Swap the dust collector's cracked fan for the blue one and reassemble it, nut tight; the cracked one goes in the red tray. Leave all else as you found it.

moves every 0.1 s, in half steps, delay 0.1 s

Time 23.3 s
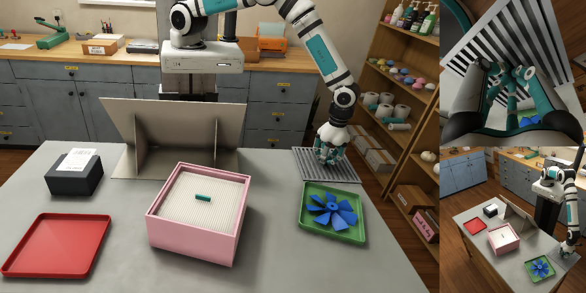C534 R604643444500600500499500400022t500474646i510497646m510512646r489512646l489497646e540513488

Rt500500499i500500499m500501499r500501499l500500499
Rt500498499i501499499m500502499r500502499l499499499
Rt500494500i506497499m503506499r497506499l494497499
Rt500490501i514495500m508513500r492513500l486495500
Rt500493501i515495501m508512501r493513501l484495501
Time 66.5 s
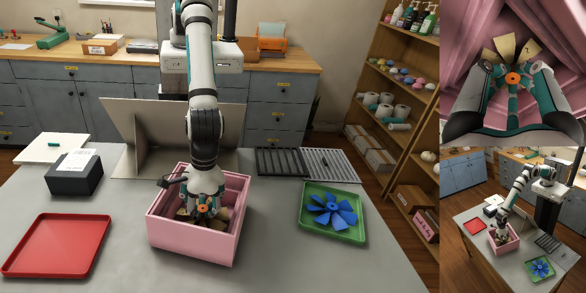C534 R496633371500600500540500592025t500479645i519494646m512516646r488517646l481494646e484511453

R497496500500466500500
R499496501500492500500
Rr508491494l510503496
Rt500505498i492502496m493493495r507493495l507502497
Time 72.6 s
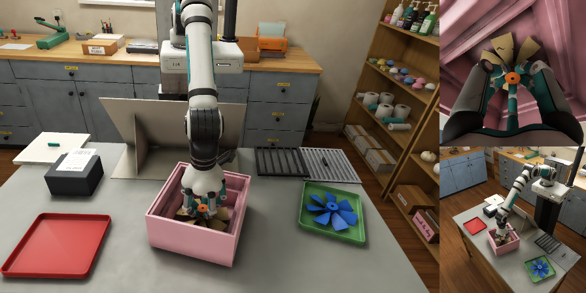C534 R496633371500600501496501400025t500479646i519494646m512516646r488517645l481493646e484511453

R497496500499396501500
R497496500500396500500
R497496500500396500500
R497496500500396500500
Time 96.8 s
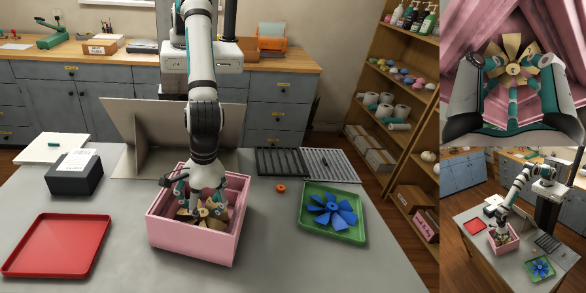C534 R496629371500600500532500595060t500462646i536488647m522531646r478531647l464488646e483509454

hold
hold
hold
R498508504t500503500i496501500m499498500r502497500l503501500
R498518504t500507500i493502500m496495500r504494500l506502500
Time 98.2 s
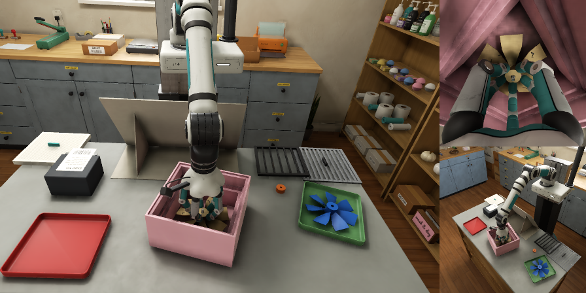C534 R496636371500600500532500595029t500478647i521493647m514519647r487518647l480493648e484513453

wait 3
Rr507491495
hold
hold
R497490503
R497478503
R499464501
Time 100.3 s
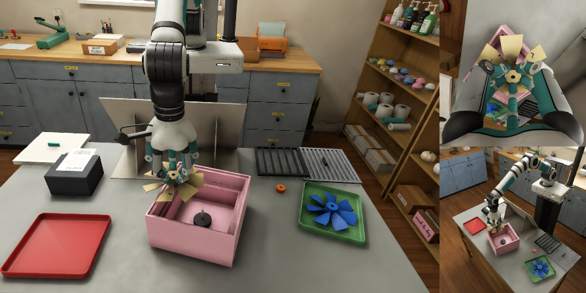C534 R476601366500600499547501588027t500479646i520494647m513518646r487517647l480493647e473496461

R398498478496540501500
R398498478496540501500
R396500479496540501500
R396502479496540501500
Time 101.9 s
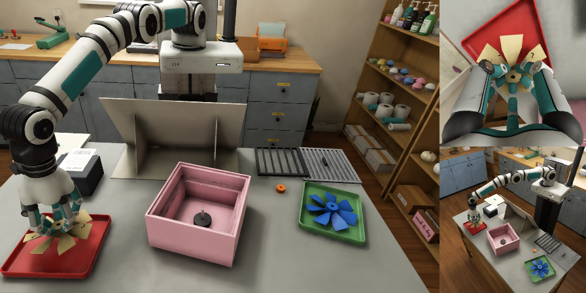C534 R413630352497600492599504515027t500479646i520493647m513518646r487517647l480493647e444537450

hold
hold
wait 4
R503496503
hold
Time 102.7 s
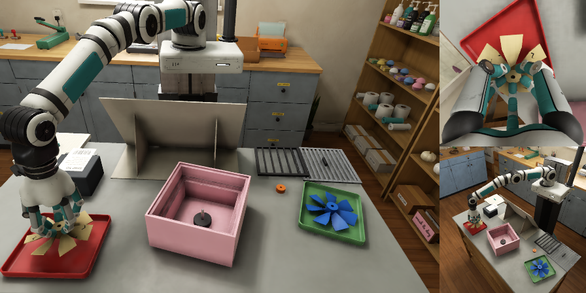C534 R413630352497600492599504515027t500479646i520493647m513518646r487517647l480493647e444537450

R503498503
hold
hold
R503504503
R505512503
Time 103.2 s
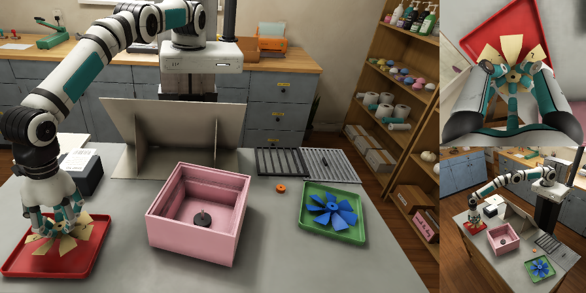C534 R413630352497600492599504515027t500479646i520493647m513518646r487517647l480493647e445537450

R505522503
R504528502t500506498m494493496r508492495
R503526503501500499500
R503520503
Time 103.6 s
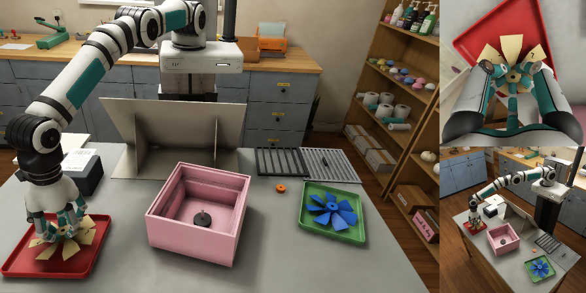C534 R414635352497600492599504515027t500479647i520493647m513518646r487517647l480493647e445541450

R500512503
R500506503500500500500
hold
R503498503
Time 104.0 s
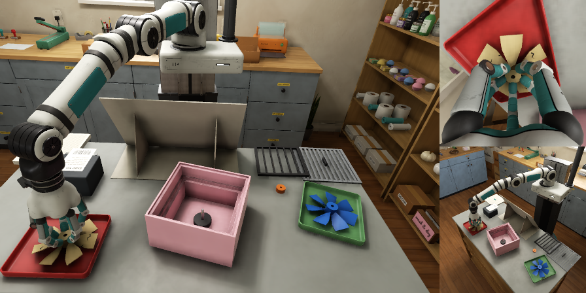C534 R414639352498600493599503515027t500479647i520493647m513518646r487517647l480493647e445545450

hold
R501498504
Rt500505498i492503496m495495497r505494496l507502496
Rt500502499i497501499m498498499r502498499l503501499
Rt500499500i501500500m501500500r500501500l499500500
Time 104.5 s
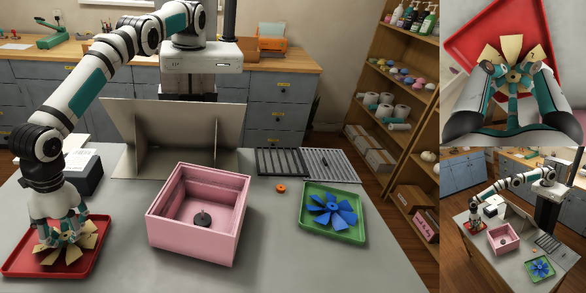C534 R414639352498600493599503515028t500479647i520493647m513518646r487518647l480493647e445545450

Rm501500500
Rt500499500i501500500m501501500r500501500
Rt500499500r499501500l499499500
Rt500497500i503499500m501503500r498502500l497499500
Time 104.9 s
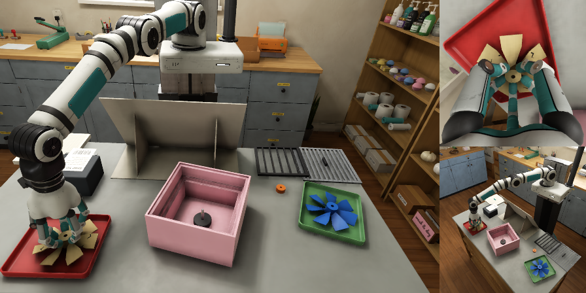C534 R414639352498600493599503515031t500477647i522493647m515520647r487519647l478493647e445545450

Rt500494499i506498499m503505499r496505499l494498499
Rm503504500l495498500
Rm502502500r498503500
Rr499501500
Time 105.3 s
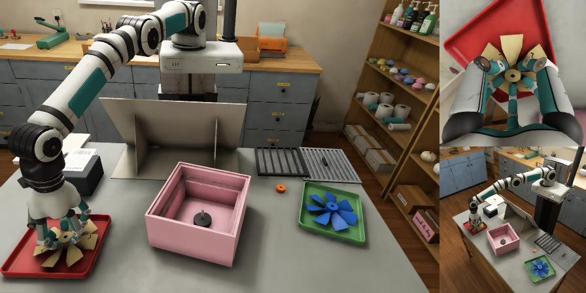C534 R414639352498600493599503515041t500472646i527491647m517523646r483523646l474491646e445545450

Rl499500500
hold
hold
R501496501
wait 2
R501498504
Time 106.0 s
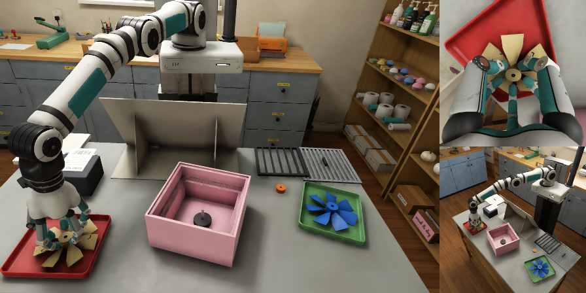C534 R414639352498600493599503515042t500471646i528491647m517524647r483524647l472491647e445546450

hold
R501496504t500498500i502499500m501502500r499502500l498499500
R501486504t500494500i505498500m503505500r497504500l495498500
R503472503t500491500i508497500m505507500r495507500l492497500
R505450503500500500500l493498500
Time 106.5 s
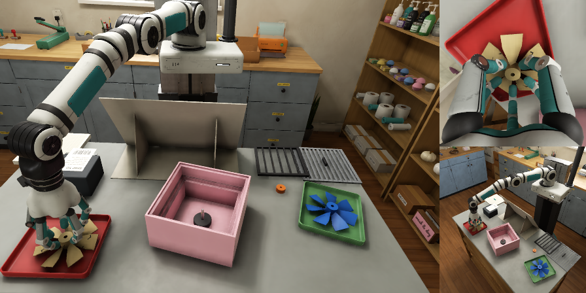C534 R414637352498600493599503515049t500467646i531490646m519526647r481526647l470490647e445544450

R511432506
R525414507
R542408511
R560416514501500499500
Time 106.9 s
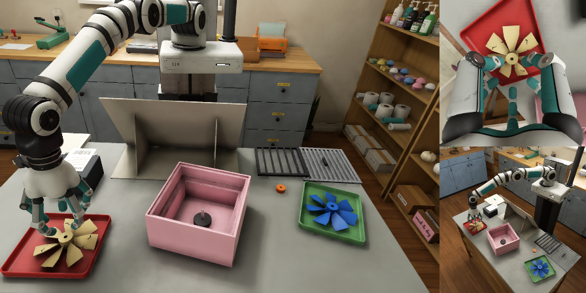C534 R418622352498600492599503515060t500462646i536488647m522531647r478531647l464488647e446531450

R577430517
R589450520
R596466522
R599482522501500499500
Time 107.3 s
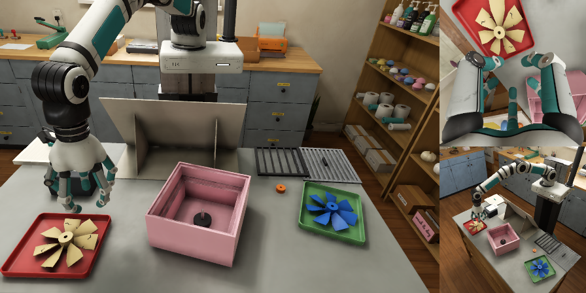C534 R436609356498600493599503515060t500462646i536488647m522531647r478531647l464488647e454512454

R601492520
R602496522
R602498522500500497500
R602498522
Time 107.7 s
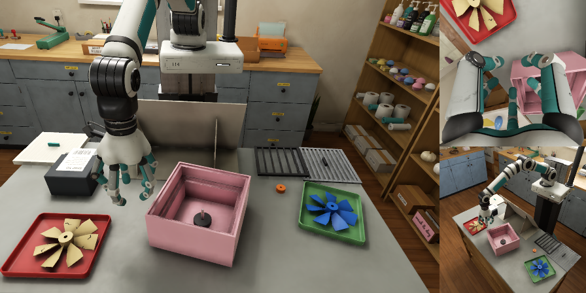C534 R458607360499600493599502515060t500462646i536488647m522531647r478531647l464488647e465503457

R602498522
R601496520501500499500
R601496520
R602498522
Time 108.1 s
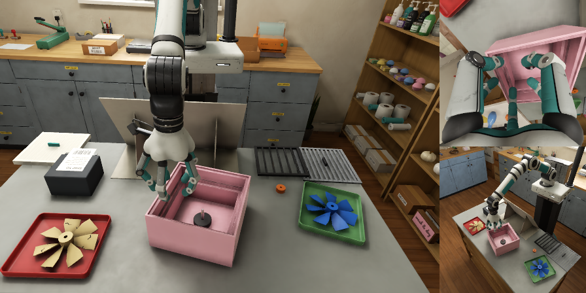C534 R481607364499600494599502515060t500462646i536488647m522531647r478531647l464488647e475498459

R602498522500498497500
R599498522
R599498522500500497500
R601498520
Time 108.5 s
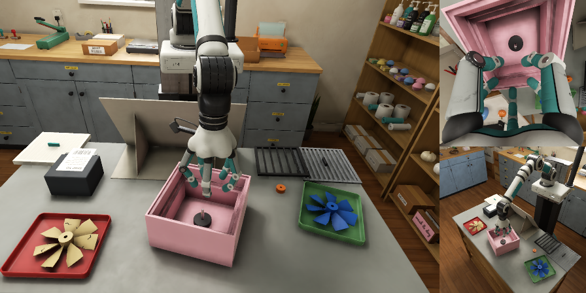C534 R504607369500600494599501516060t500462646i536488647m522531647r478531647l464488647e485497461

R601498520
R599498522
R599498522500500497500
R599498522
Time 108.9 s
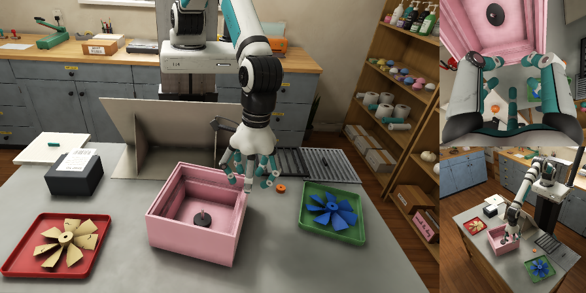C534 R527607373501600494599500516060t500462646i536488647m522531647r478531647l464488647e495498463

R599498522
R598496520501500499500
R599496522
R601500520500500497500
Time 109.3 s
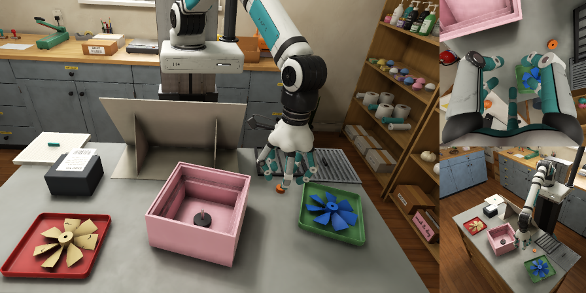C534 R549607377501600495599499515060t500462646i536488647m522531647r478531647l464488647e505502464

R599502522
R596510522500498497500
R595520520
R589538520500500497500
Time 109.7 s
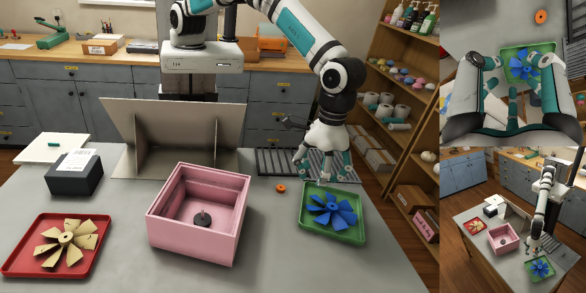C534 R569608381502600495599498516060t500462646i536488647m522531647r478531647l464488647e515510466

R581552516
R560568514
R541578510
R521570506
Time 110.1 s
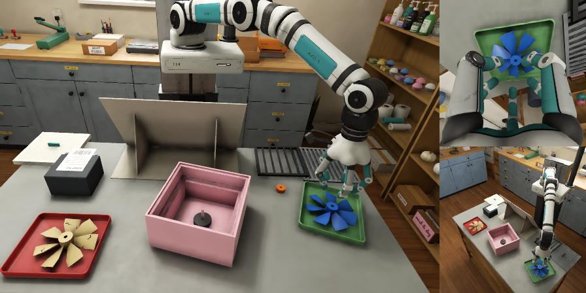C534 R588622385503600495599498516060t500462646i536488647m522531647r478531647l464488647e525528465

R508552503
R500530503
R498514504
R497502503
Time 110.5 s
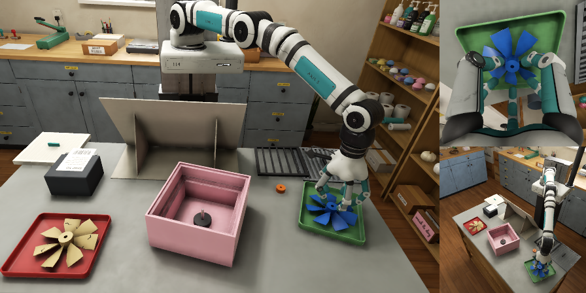C534 R590633385503600495599498516060t500462646i536488647m522531647r478531647l464488647e527540465

hold
hold
R497498503
hold
hold
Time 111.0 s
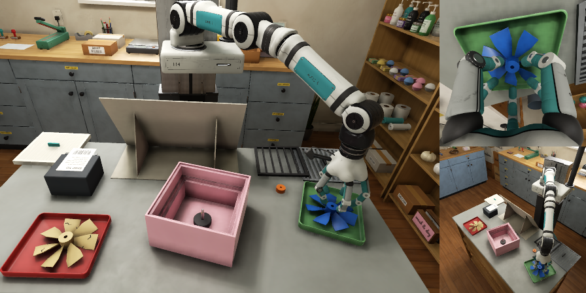C534 R590633385503600495599497516060t500462646i536488647m522531647r478531647l464488647e527541465

hold
hold
hold
R493496504
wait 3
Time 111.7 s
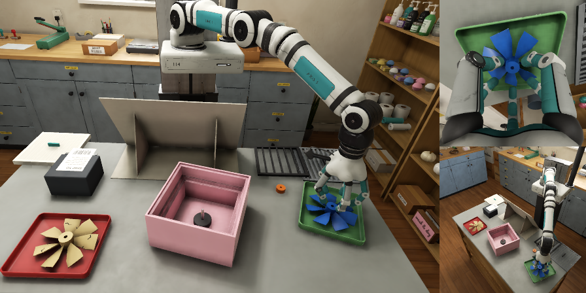C534 R590633385503600495599497516060t500462646i536488647m522531647r478531647l464488647e527540465

R494506502501500499500t500501500i499501500m499499500r501499500l502501500
R493516501503500500500t500504500i496502500m497496500r503496500l505502500
R493524501t500507500i492503500m495493500r505493500l508503500
R494526502t500510500i490503500m494491500r506491500l510503500
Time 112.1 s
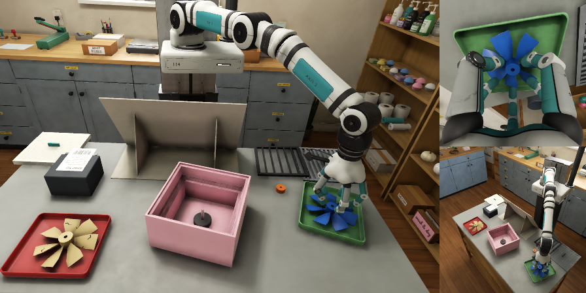C534 R589635385504600496599497516058t500463646i535489647m521530647r479530647l466489647e526542464

R496518504t500511500i489503500m493491500r507491500l511503500
R496510504t500511500i489503500m493490500r507490500l511503500
Rt500511501i489504500m493491500r507491500l511503500
Rt500504500i495502499m497495499r503495499l506502499
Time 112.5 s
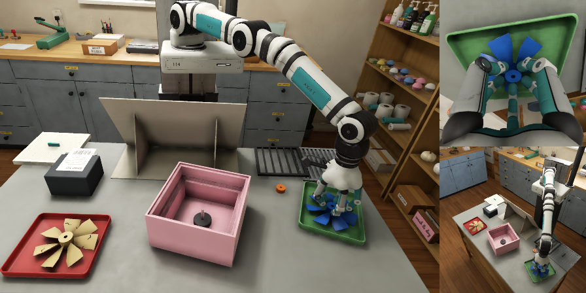C534 R589640385503600496599497516033t500476646i524492647m514520647r486520647l477492647e526547464

R497500503t500501499m498497498r502497498l503501498
Rt500504497i493502496m495493495r505493495l508503495
Rt500507496i490503495m492490494r507490494l511504494
Ri490503495m493491495
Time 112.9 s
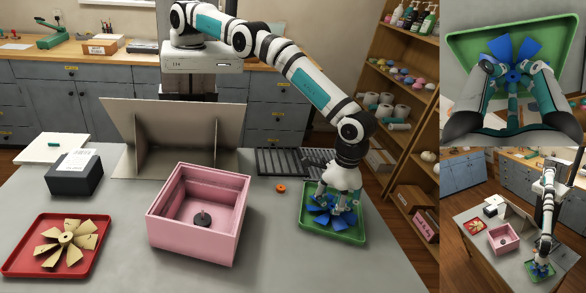C534 R589640385503600496599497516028t500478647i521493647m513518647r487518647l479493647e526547464

Rr507491495
hold
hold
R497488503
R496474504
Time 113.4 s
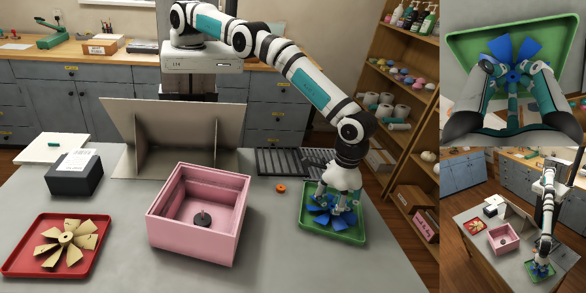C534 R589640385503600496599497516027t500479646i520493647m513517647r487517647l480493647e526547464

R497450503500500500500
R494432502
R487414503
R477402501
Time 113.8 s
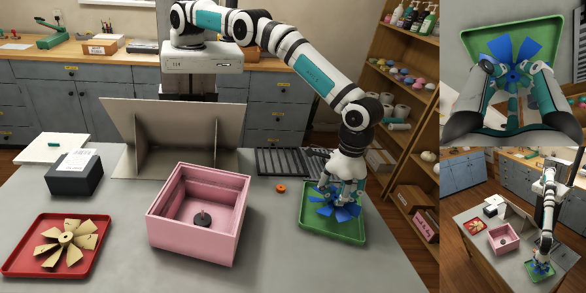C534 R588629385503600496599498516027t500479646i520493647m513517647r487517647l480493647e526539464

R463400498
R448410495
R431424492
R417440491
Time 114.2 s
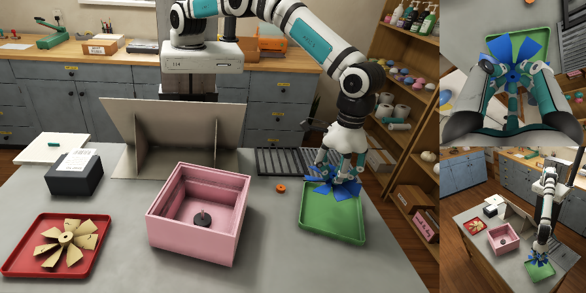C534 R580609383503600496599497516027t500479646i520493647m513517647r487517647l480493647e521519466

R404458488
R400474487
R399486488
R397494489
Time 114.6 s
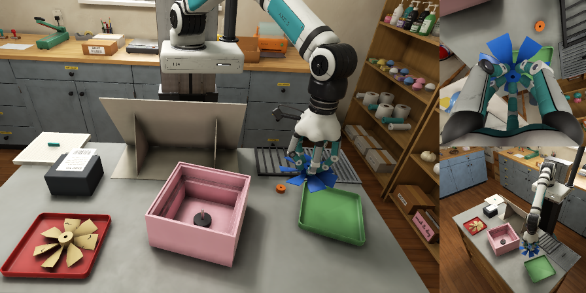C534 R559601380504600496599497516027t500479646i520493647m513517647r487517647l480493647e511504466

R396496488m492492495l511503495
R397498487
R397498487
R396498488
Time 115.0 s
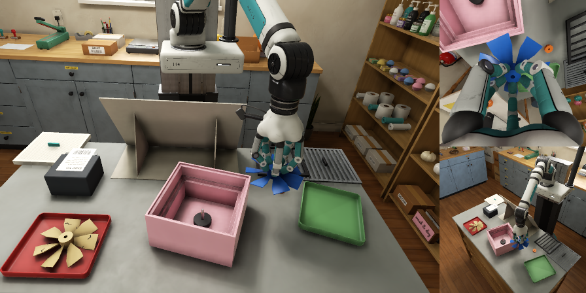C534 R537601377503600496599497516027t500478646i520493647m513517647r487517647l480493647e501497466

R396498488
R397498487
R397500487
R399508488
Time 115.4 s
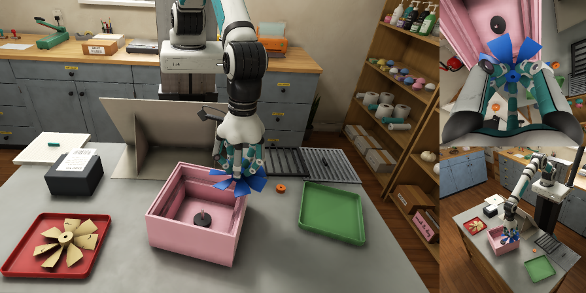C534 R514601374503600496599497516027t500479646i520493647m513517647r487517647l480493647e490493465

R407526489
R423546491
R456568496
R484580500
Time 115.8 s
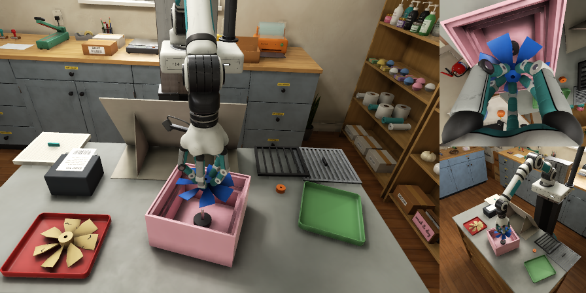C534 R496609371504600497599497516027t500478646i520493647m513517647r487517647l480493647e482495462

R499570501
R500548503
R500528503
R500512503
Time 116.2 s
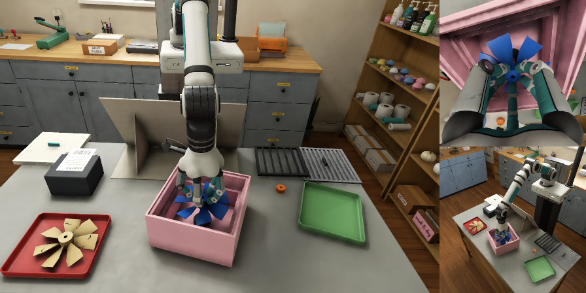C534 R496623371503600497599497516027t500478646i520493647m513517647r487517647l480493647e482502458

R499502501
hold
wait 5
R499500501
hold
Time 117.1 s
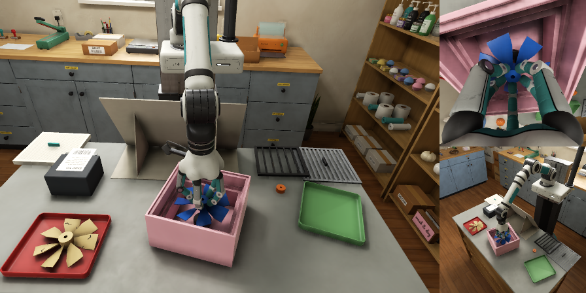C534 R496624371503600496599498516027t500478646i520493647m513517647r487517647l480493647e482503457

hold
hold
R500500503
R500504503499500499500
R499506501
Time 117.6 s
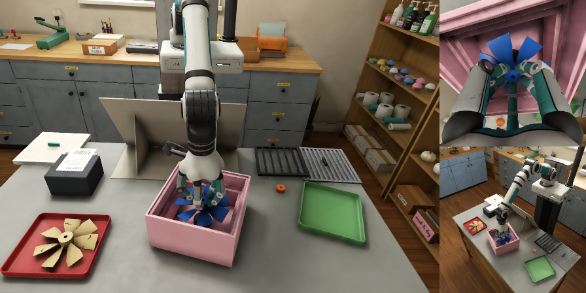C534 R496625371503600496599497516027t500478646i520493647m513517647r487517647l480493647e482504457

R499506501
R499508501
R499508501
R497508503
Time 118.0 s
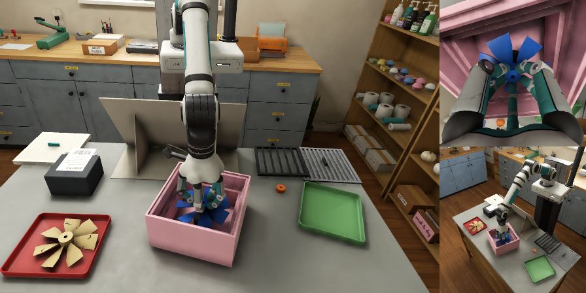C534 R496627371504600496599497516027t500478646i520493647m513517647r487517647l480493647e482505456

R497508503
R499508501
R499506501r508492495l510503495
R499508501
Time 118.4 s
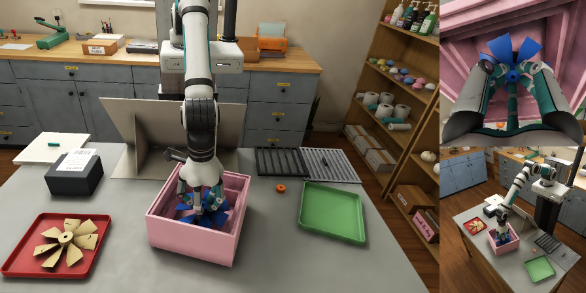C534 R496629371504600496599497516027t500478646i520493647m513517647r487517647l480493647e482506456

R497508503
R499508501
R499506501
R500508503
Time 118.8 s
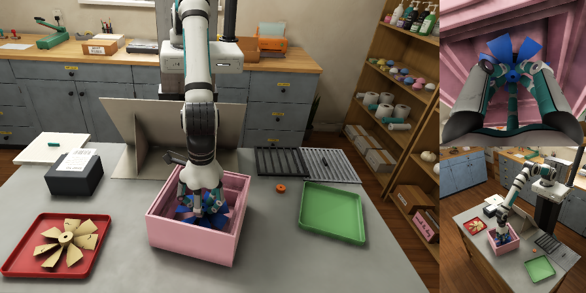C534 R496631371504600496599497516027t500479646i520493647m513517647r488517647l480493647e482507455

R499508501
R499508501
R499508501
R499508501
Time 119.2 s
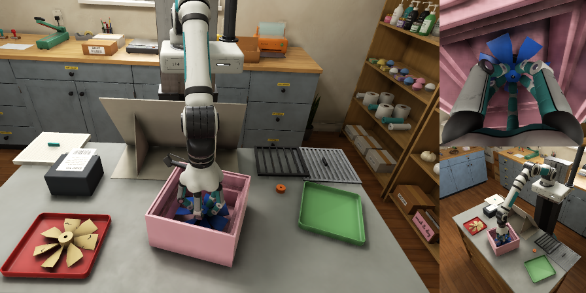C534 R496634371504600496599497516027t500479646i520493647m513517647r488517647l480493647e483509454

R499508501
R499506501
R499506501
R499506501
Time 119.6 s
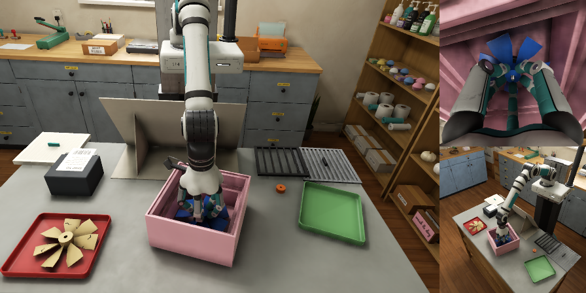C534 R496636371504600496599497516027t500479646i520493647m513517647r488517647l480493647e483510454

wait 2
R499500501t500503499i495501498m496496498r503496498l505501498
R499498501t500501500i499500500m500499500r500499500l501500500
R499496501t500499500i501500500m500501500r500501500l499500500
Rm500501500r500501500
Rt500499499i501500499m500501499r500501499l499500499
Rt500499499r499501499
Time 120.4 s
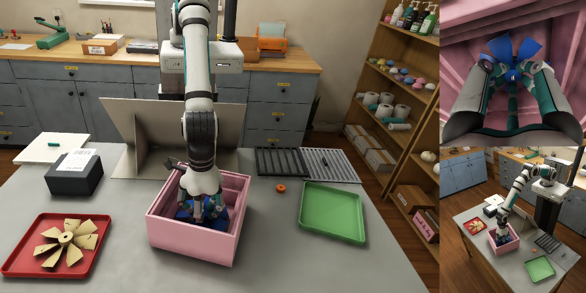C534 R496636371504600496599497516030t500477647i522493647m514518648r487518648l479493648e483510454

Rt500495500i505498500m503504500r497504500l495498500
Rt500494500i506498500m504506500r496505500l494498500
Rm503504500
Rt500498500i502499500
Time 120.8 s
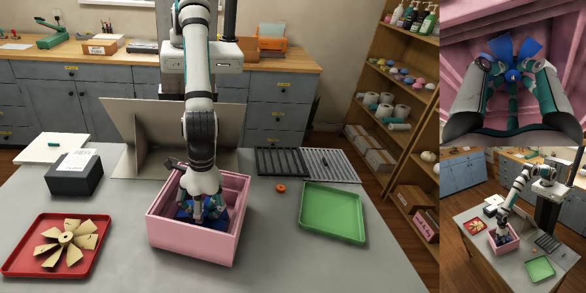C534 R496636371504600496599497516038t500473646i525492647m516522647r485522647l475492647e483510454

R497494503t500499500i502499500m501501500r499502500l498499500
R497484503t500495501i505499500m503504500r497504500l495499500
R499466501t500492500i508498500m504506500r495506500l492498500
R500442503r496505500
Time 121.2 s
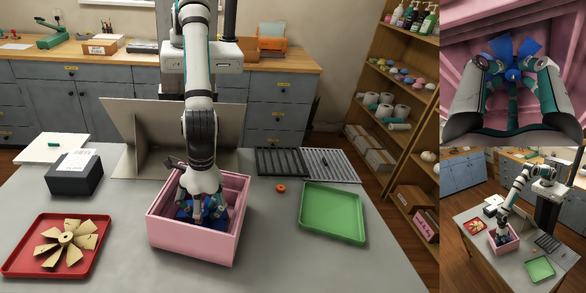C534 R496634371504600496599497516045t500470646i529490647m518524647r482525647l471490647e483509454

R498422504
R499406501t500499500
R514408507
R547428514501500501500
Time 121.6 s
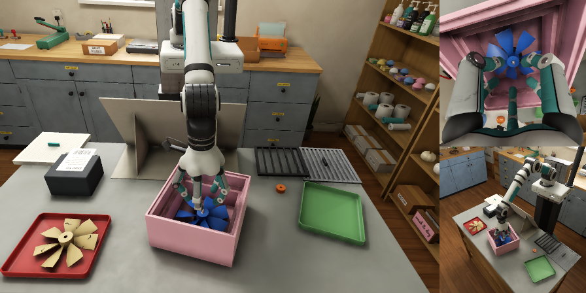C534 R496619371504600495599497516058t500463646i535489647m521529647r478530647l465489647e482500459

R577454520
R595476523503500500500
R598488526
R598494526
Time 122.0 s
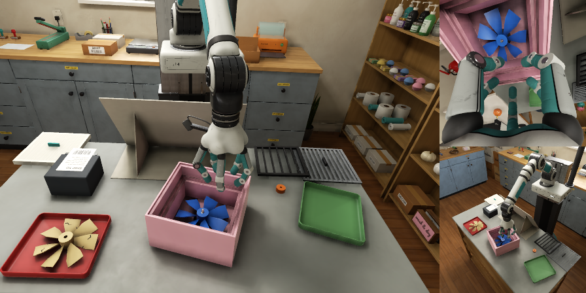C534 R508608374503600496599498516058t500463646i536489647m522529647r478530647l465489647e488495464

R598496526501500501500
R598498526
R597498529
R594500534
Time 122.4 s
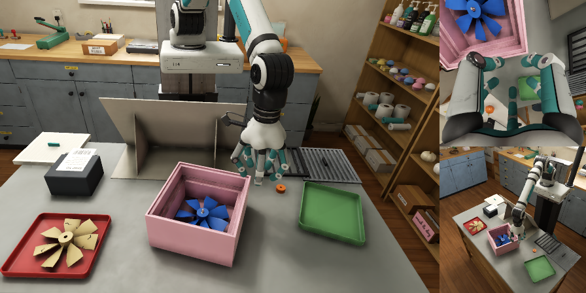C534 R531607379502600497599499515058t500463646i536489647m522529647r478530647l465489647e499496466

R591498542501500499500
R583496555
R561502569
R526516581501500501500
